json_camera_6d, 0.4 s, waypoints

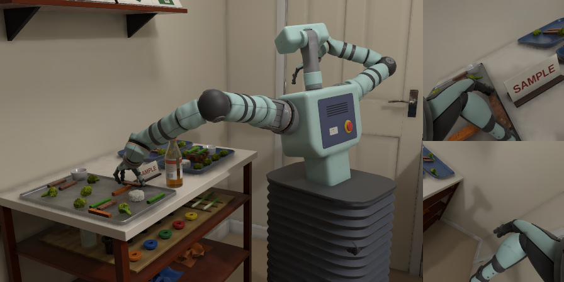R 428 -274 1970, 2 97 25, -67 -17 72, 81, tips 13 -10 103, 18 89 104, 3 90 105. L -275 143 1444, 18 82 54, 89 10 -44, 81, tips 12 10 103, 20 -88 105, 6 -91 105. Base. Camera 508, -2 -97 -25
{"right": {"position": [0.428, -0.274, 1.970], "rotation": [-0.737, 0.182, -0.650, -0.675, -0.167, 0.719], "gripper": 0.081, "thumb": [0.013, -0.010, 0.103], "index": [0.018, 0.089, 0.104], "middle": [0.003, 0.090, 0.105]}, "left": {"position": [-0.275, 0.143, 1.444], "rotation": [0.415, -0.561, 0.717, 0.892, 0.098, -0.440], "gripper": 0.081, "thumb": [0.012, 0.010, 0.103], "index": [0.020, -0.088, 0.105], "middle": [0.006, -0.091, 0.105]}, "base": [0.000, 0.000, 0.000]}

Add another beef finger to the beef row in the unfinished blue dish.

{"right": {"position": [0.427, -0.274, 1.970], "rotation": [-0.738, 0.182, -0.650, -0.675, -0.168, 0.719], "gripper": 0.081, "thumb": [0.013, -0.010, 0.103], "index": [0.018, 0.089, 0.104], "middle": [0.003, 0.090, 0.105]}, "left": {"position": [-0.275, 0.144, 1.445], "rotation": [0.414, -0.561, 0.717, 0.892, 0.093, -0.442], "gripper": 0.061, "thumb": [0.013, -0.003, 0.105], "index": [0.020, -0.074, 0.106], "middle": [0.005, -0.076, 0.106]}, "base": [0.000, 0.000, 0.000]}
